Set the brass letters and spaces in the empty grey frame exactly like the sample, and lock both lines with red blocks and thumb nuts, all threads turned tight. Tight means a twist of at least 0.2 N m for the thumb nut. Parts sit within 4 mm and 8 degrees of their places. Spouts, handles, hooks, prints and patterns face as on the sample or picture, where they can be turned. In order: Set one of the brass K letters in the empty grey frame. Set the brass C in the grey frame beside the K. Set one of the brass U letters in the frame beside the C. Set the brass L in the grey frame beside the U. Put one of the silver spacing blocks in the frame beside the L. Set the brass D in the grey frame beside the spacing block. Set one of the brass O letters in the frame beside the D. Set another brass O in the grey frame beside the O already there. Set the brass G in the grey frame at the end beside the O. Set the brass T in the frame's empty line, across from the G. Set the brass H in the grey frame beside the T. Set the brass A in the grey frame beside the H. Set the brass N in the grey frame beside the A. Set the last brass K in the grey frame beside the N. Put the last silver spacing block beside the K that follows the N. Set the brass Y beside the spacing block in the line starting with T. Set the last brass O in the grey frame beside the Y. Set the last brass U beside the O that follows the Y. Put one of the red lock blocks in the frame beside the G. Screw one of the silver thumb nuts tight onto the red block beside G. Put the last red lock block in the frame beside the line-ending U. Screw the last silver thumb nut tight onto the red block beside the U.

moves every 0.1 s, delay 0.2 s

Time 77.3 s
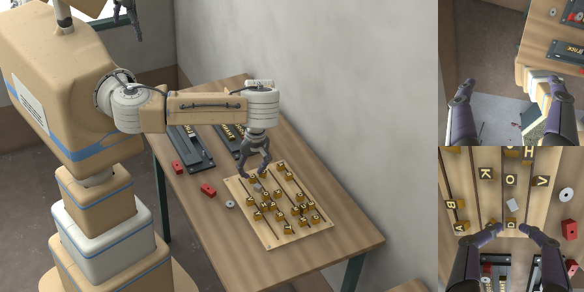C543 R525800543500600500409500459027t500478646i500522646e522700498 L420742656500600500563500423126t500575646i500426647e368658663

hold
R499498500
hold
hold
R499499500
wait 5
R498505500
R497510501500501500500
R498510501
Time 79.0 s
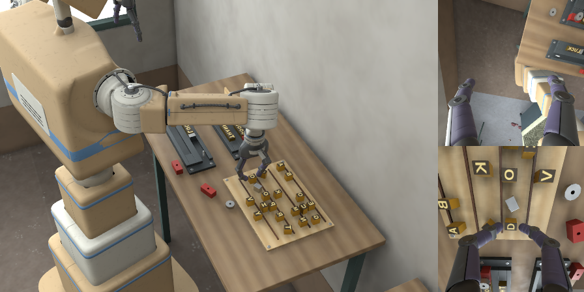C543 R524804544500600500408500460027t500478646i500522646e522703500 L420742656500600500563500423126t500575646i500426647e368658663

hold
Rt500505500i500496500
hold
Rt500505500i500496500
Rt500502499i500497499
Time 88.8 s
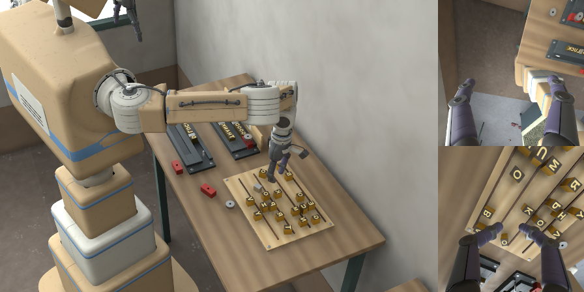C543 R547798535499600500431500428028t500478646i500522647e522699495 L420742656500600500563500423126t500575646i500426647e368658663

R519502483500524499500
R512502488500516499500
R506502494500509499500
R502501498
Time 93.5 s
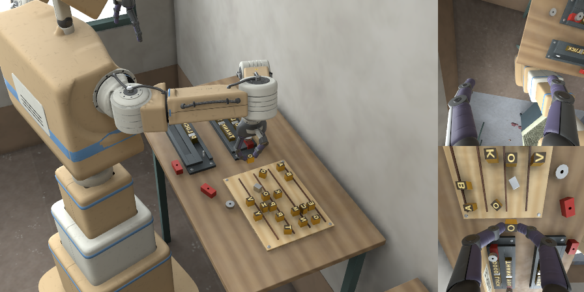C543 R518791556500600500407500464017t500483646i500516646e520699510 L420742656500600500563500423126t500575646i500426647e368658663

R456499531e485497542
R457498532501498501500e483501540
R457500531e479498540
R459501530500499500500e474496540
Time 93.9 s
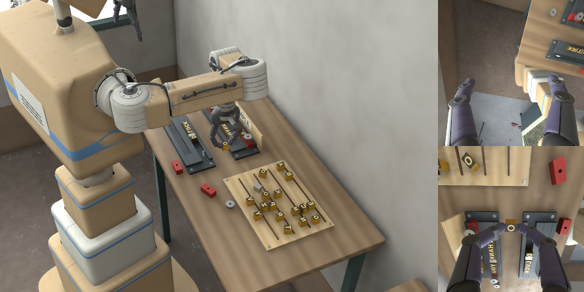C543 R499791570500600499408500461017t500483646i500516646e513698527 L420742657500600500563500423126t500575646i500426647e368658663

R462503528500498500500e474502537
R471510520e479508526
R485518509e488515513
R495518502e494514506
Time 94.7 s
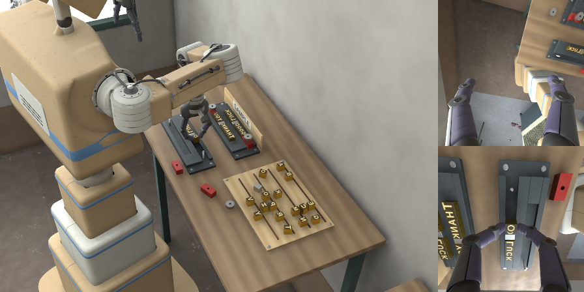C543 R479800584500600499409499459017t500483646i500516646e501703544 L420742657500600500563500423126t500575646i500426647e368658663

hold
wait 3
R501499498
hold
hold
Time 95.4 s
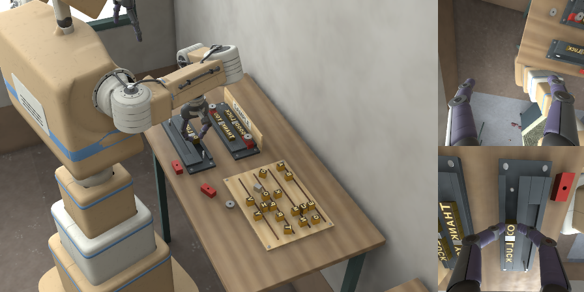C543 R479800584500600499409499459017t500483646i500516646e501703544 L420742657500600500563500423126t500575646i500426647e368658663

R500498498
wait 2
R499500499
R499502499
R499503499
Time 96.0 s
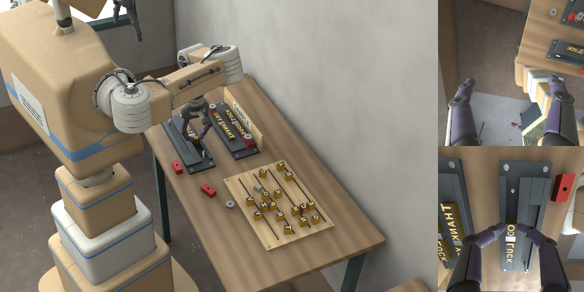C543 R480800584500600499409499459017t500483646i500516646e501703544 L420742657500600500563500423126t500575646i500426647e368658663

R499503499501500500500
hold
hold
hold
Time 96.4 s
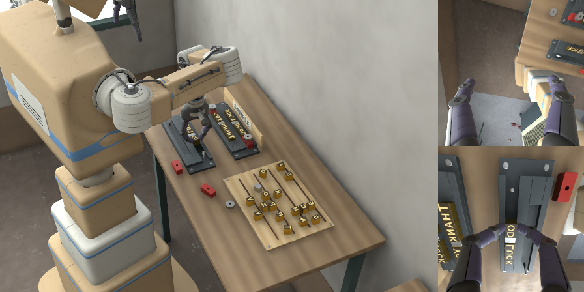C543 R479802584500600500409500459017t500483646i500516646e501704544 L420742657500600500563500423126t500575646i500426647e368658663

R499501500
R499503501
R499503500
R499502499
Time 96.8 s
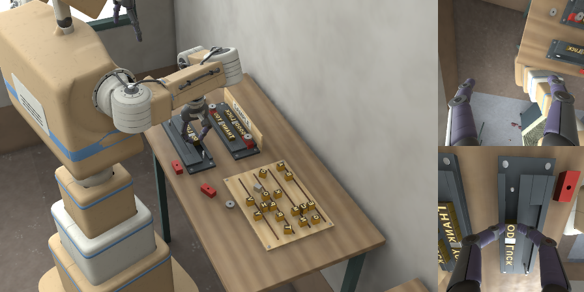C543 R479803585500600500409500459017t500483646i500516646e501705544 L420742657500600500563500423126t500575646i500426647e368658663

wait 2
Rt500508498i500488496
Rt500503499i500496499
Rt500499500i500501500
Rt500497500i500503500
hold
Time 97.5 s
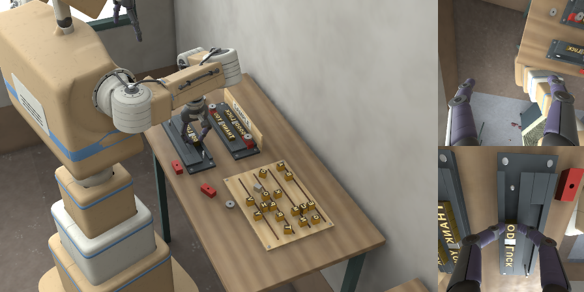C543 R479804585500600500409500459018t500482646i500517647e501705544 L420742657500600500563500423126t500575646i500426647e368658663

hold
hold
R500498499
R500496499
R501491498500501500500
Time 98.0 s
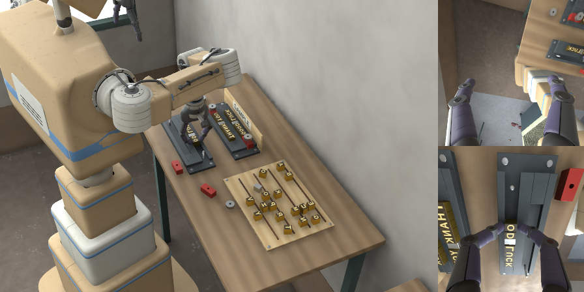C543 R479804585500600500409500459023t500480646i500519646e501705544 L420742657500600500563500423126t500575646i500426647e368658663

R505486495500502500500i500501500
R515485488500507500500
R526488481500512500500t500499500
R534492476500515500500
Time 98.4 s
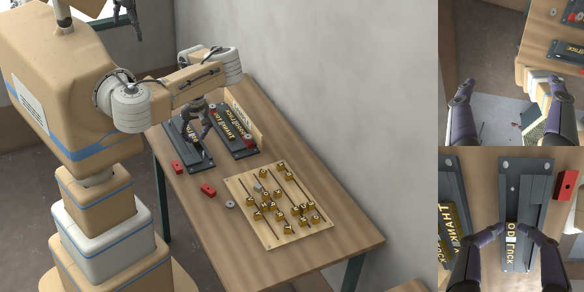C543 R481800584500600500408500461023t500480646i500520646e504702541 L420742657500600500563500423126t500575646i500426647e368658663

R538496473500517500500
R539498471500517500500
R539499472500517500500
R539499472500518500500
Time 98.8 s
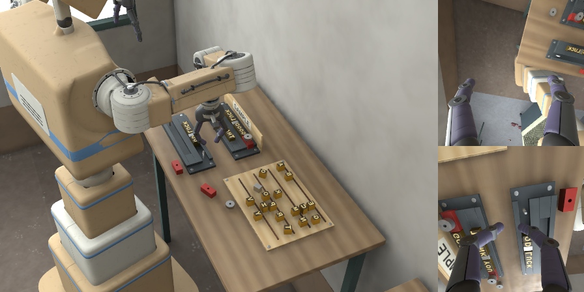C543 R496797574500600500401500483025t500479646i500520646e513701528 L420742657500600500563500423126t500575646i500426647e368658663

R539499472499518500500
R539499472499518500500e509497475
R538499472500517499500e507495475
R536499474500516499500e506500479
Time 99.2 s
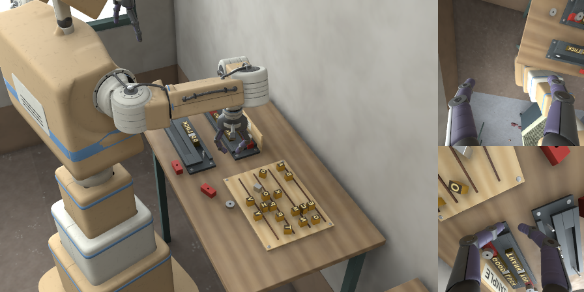C543 R513797563499600500400499510025t500479646i500520646e519701515 L420742657500600500563500423126t500575646i500426647e368659663

R533500477500515500500e504502484
R527503480500513500500
R520502485500509499500
R512504490500506499500
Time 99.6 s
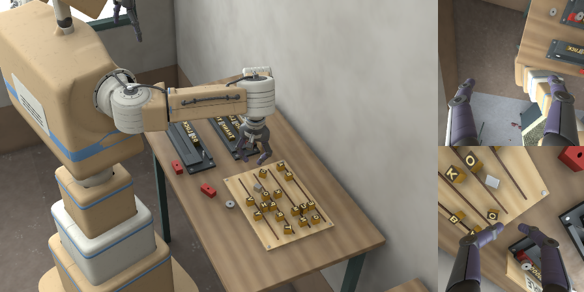C543 R528798553499600500406499533025t500479646i500520646e521700506 L420742656500600500563500423126t500575646i500426647e368658663

R506503495
R502501498500501500500
hold
R498499499
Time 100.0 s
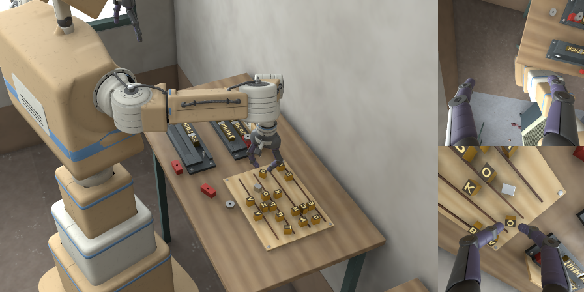C543 R534800549500600500408500540025t500479646i500520646e521702505 L420742656500600500563500423126t500575646i500426647e368658663

hold
hold
hold
hold
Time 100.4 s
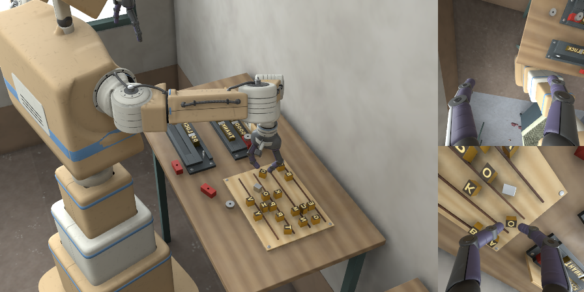C543 R533800549499600500408500540025t500479646i500520646e521702504 L420742656500600500563500423126t500575646i500426647e368658663

hold
hold
hold
R499498500
R498498500
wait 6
R500505500500502500500t500498500i500502500
R501511500500503500500
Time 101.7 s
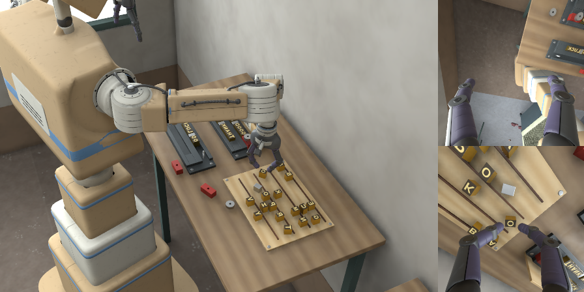C543 R533800549499600500408500540025t500479646i500520646e521702505 L420742656500600500563500423126t500575646i500426647e368658663

R500510499500502499500t500499500
R499506499
R499502499
hold
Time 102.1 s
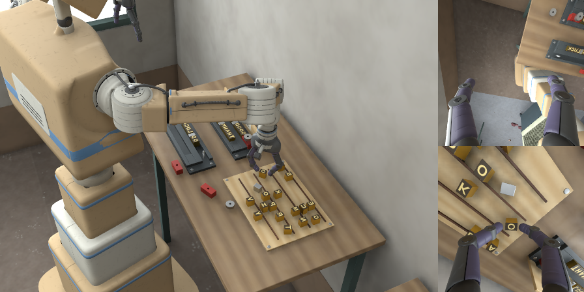C543 R534804549500600500410500543028t500477646i500522647e521704506 L420742656500600500563500423126t500575646i500426647e368658663

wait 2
Rt500505500i500495500
hold
Rt500505500i500495500
Ri500496499
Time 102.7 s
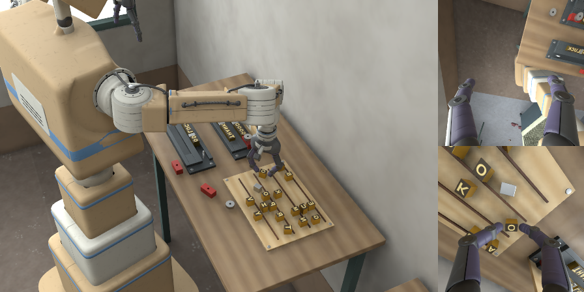C543 R534804549500600500409500543024t500480646i500520647e521705506 L420742656500600500563500423126t500575646i500426647e368658663

Rt500507497i500489496
Rt500512495i500481492
R498494500t500512495i500481492
R495486502500499500500t500513495i500480492
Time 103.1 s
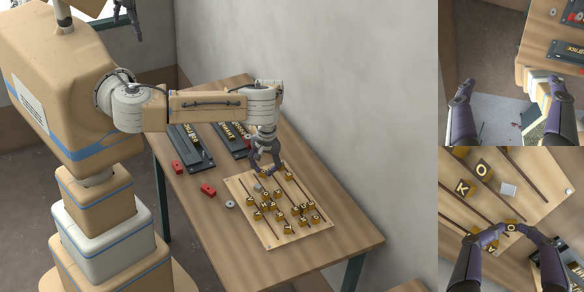C543 R534804549500600500410500543017t500483645i500517646e521705506 L420742656500600500563500423126t500575646i500426647e368658663

R488482506500495500500
R478483512500490500500
R469487518500486500500
R465492521500483500500
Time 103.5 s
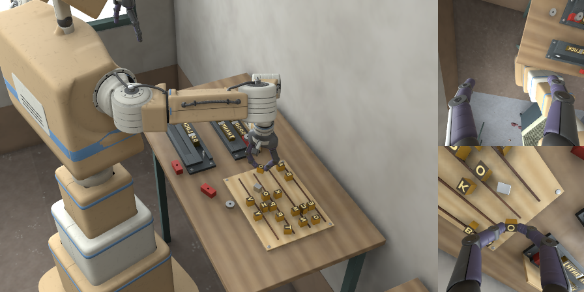C543 R529799552500600500407500535017t500483645i500516646e521701506 L420742656500600500563500423126t500575646i500426647e368658663

R462496522500482501500
R462498522500482501500e493499529
R462499521500482500500i500482493e491497530
R461499522500482500500e489500530
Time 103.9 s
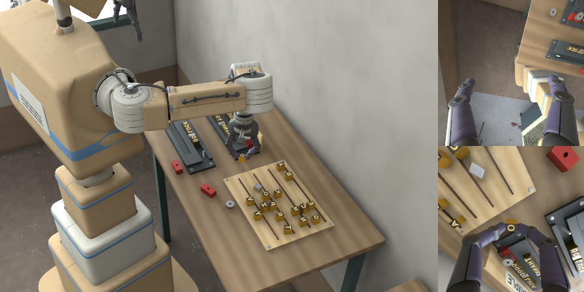C543 R513797562500600500401500511017t500483645i500516646e519700515 L420742657500600500563500423126t500575646i500426647e368658663

R462498522500482501500e487501531
R462499522500482501500
R463499521501483500500t500511496i500482493
R464500519501483500500
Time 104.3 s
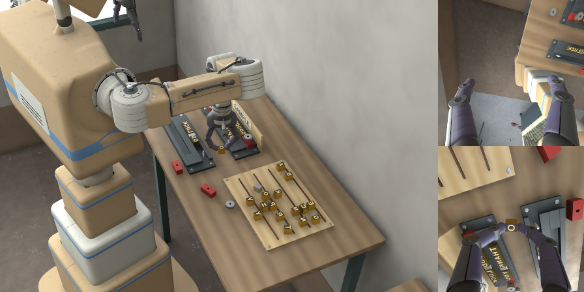C543 R497797571500600500401500483017t500484645i500517646e513700528 L420742657500600500563500423126t500575646i500426647e368658663

R469501516500485500500i500483493
R476504513500489500500
R483505509501492501500i500484494
R492504504501496501500
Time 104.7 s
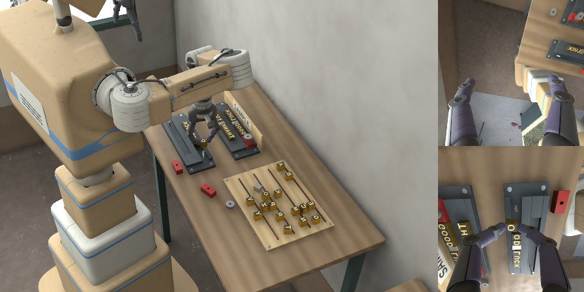C543 R483798579500600500407500462017t500483646i500517646e506702539 L420742657500600500563500423126t500575646i500426647e368658663

R497502501
hold
R499499499
Rt500510496
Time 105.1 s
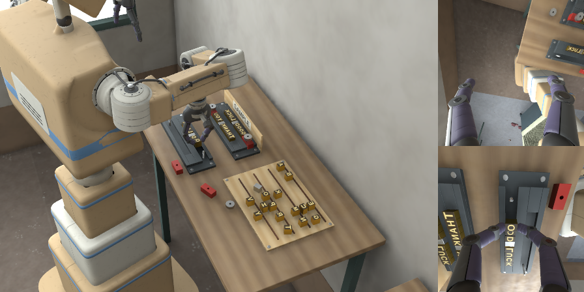C543 R481800580499600500409499459017t500483646i500517646e504703540 L420742657500600500563500423126t500575646i500426647e368658663

R500499498500499499500i500485494
hold
R500498499500500500500
hold
hold
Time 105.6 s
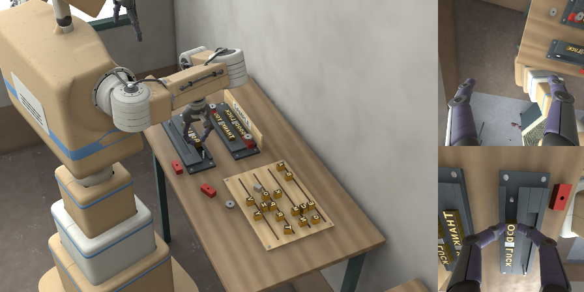C543 R481800580500600500409500459017t500483646i500517646e504703540 L420742657500600500563500423126t500575646i500426647e368658663

R499499498
hold
R499501499
R499502500500499500500
R500503500
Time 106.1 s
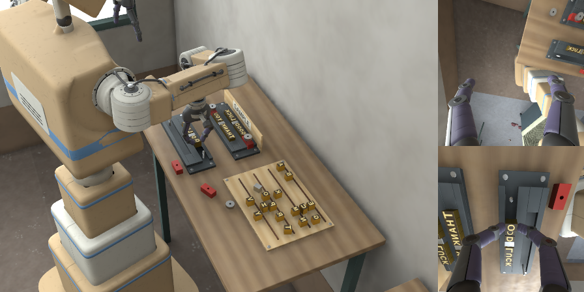C543 R481800580500600500409500459017t500483646i500517646e504703541 L420742657500600500563500423126t500575646i500426647e368658663

R500503500
R500502499
Rt500511496i500484494
Rt500513495i500483494
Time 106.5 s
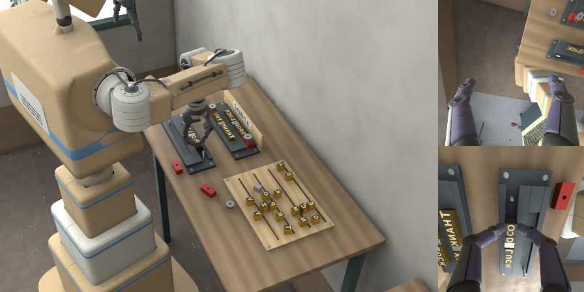C543 R481802581500600500409500458017t500483646i500516646e504704541 L420742657500600500563500423126t500575646i500426647e368658663

Rt500514494i500482493
hold
R499497498
R500495498
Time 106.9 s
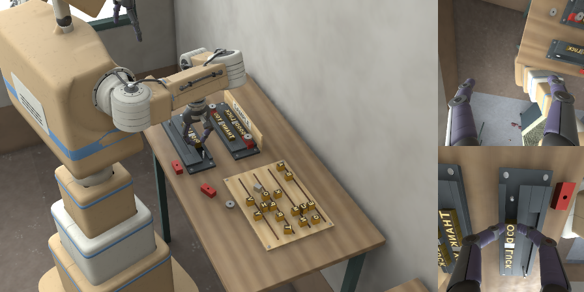C543 R481802581500600500409500458016t500483646i500516645e504704541 L420742657500600500563500423126t500575646i500426647e368658663

R500495498
hold
hold
hold
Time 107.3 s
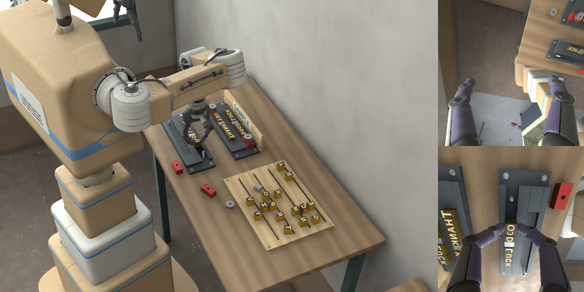C543 R481800581500600500409500458016t500483645i500516646e504703541 L420742657500600500563500423126t500575646i500426647e368658663

R500499499
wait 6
R500498498
hold
hold
R500499498
hold
hold
hold
hold
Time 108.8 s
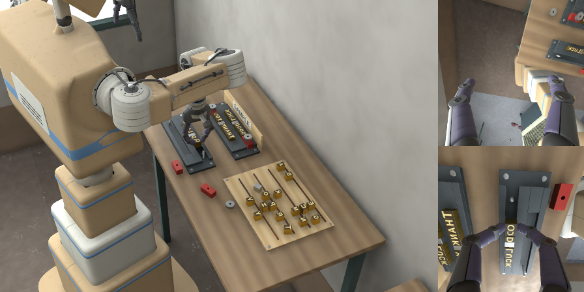C543 R481801581500600500409500458016t500483645i500516646e504703541 L420742657500600500563500423126t500575646i500426647e368658663

hold
R500499499500499500500
R501500499
R501502499500499500500
R500503499
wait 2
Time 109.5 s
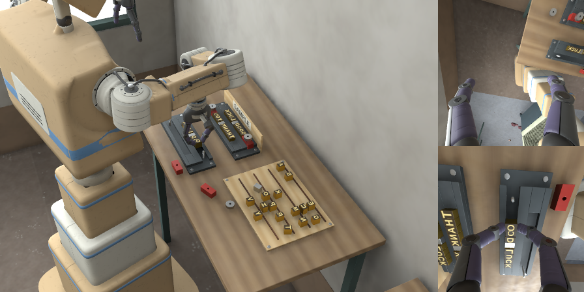C543 R481802581500600500410499457016t500483645i500516646e504704541 L420742657500600500563500423126t500575646i500426647e368658663

hold
R499501500
R499503501
R499503500
R499502499
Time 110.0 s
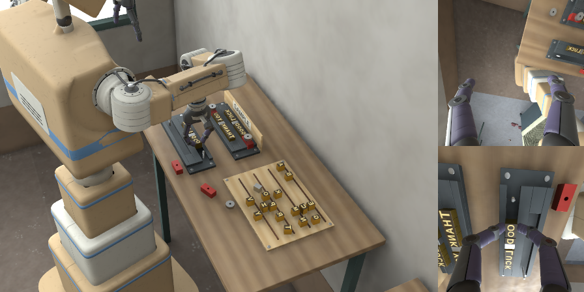C543 R481803581500600500410500456016t500483645i500516646e503705541 L420742657500600500563500423126t500575646i500426647e368658663

hold
hold
Rt500510496i500486495
Rt500504499i500495499
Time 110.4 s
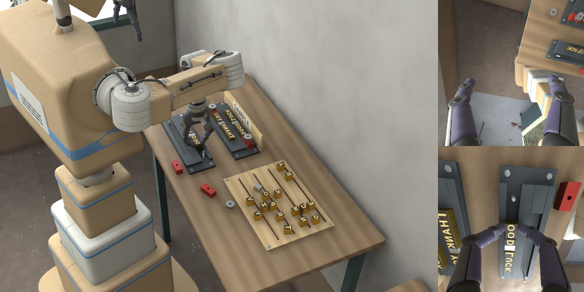C543 R481804581500600500410500457016t500483645i500516646e503705542 L420742657500600500563500423126t500575646i500426647e368658663

Rt500499500i500501500
Rt500497500i500503500
Rt500497500i500503500
hold
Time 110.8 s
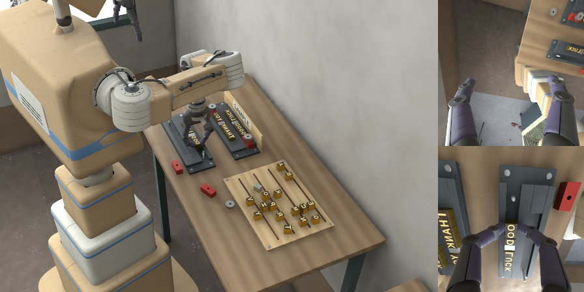C543 R481804581500600500410500457019t500482646i500518646e503705542 L420742657500600500563500423126t500575646i500426647e368658663

hold
Rt500499500
Rt500499500
Ri500501500
R500496498i500502500
R500489498
R502483497
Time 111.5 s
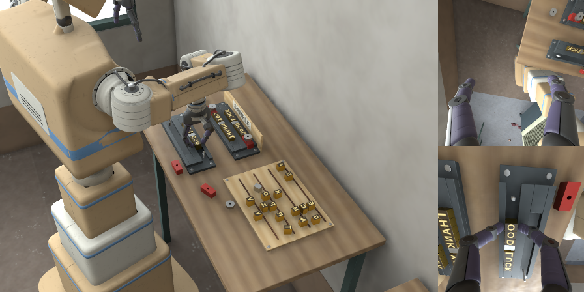C543 R481803581500600500410500457025t500479645i500520646e503705541 L420742657500600500563500423126t500575646i500426647e368658663

R513484487t500499500
R525488476500501500500
R534493468
R538496464500501500500t500499500e522491464
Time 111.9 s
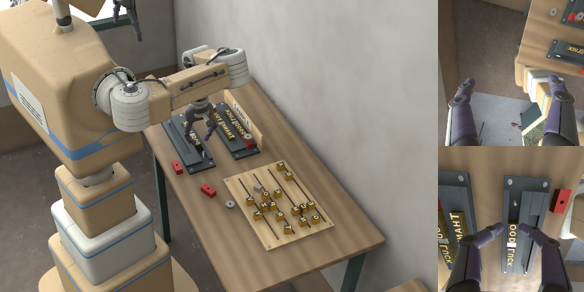C543 R486797577500600500410500457026t500479645i500522646e508701535 L420742657500600500563500423126t500575646i500426647e368658663

R539497462500501500500
R539498462500501500500
R539499463500501500500
R539499463
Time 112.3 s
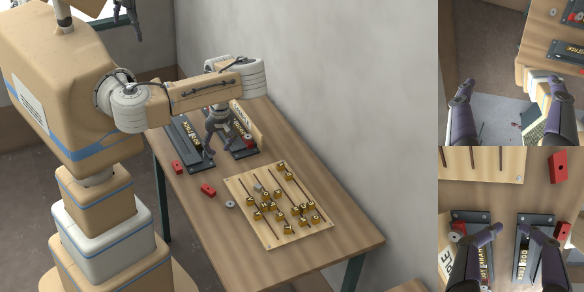C543 R503797562500600500409500458027t500478645i500522646e518698518 L420742657500600500563500423126t500575646i500426647e368658663

R539499462500502499500
R538499463
R539499463e504495469
R539498464499501500500e502495475
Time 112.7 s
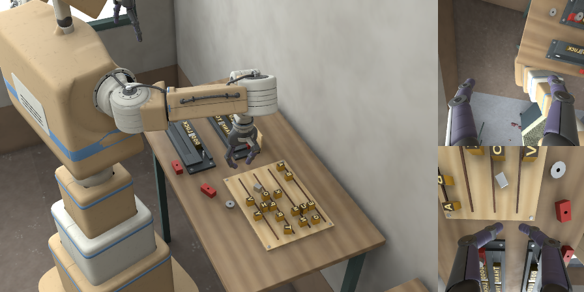C543 R521797546500600501408500460027t500478645i500522646e522697501 L420742656500600500563500423126t500575646i500426647e368658663

R538498464e501497477
R539498463500502500500
R539499463e499506479 Le502500500
R539499464500501499500
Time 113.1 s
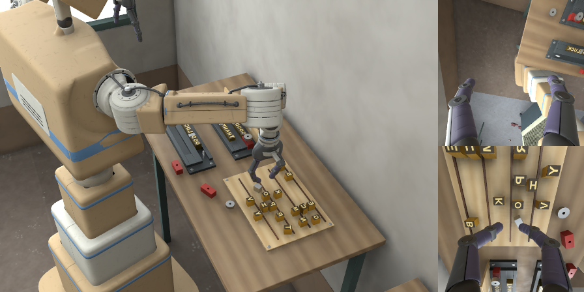C543 R538797531499600500408499462027t500478645i500522646e522695489 L420742656500600500563500423126t500575646i500426647e368658663

R537499464
R538499464500501499500e500507496
R536500466e501510502
R533502468499501499500e500513509
